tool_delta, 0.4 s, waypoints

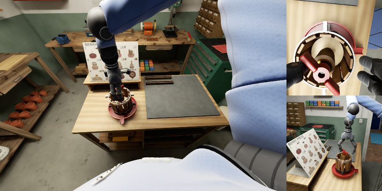R -150 446 407, 0 100 -1, 8 -1 -100, 89, tips 0 -56 177, 15 55 178, -15 55 178. Base. Head -10 50. Camera 1544, 0 77 64, 100 0 0

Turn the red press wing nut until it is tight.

R514562501500500488502t500499499i500500500m500500500 B500500500
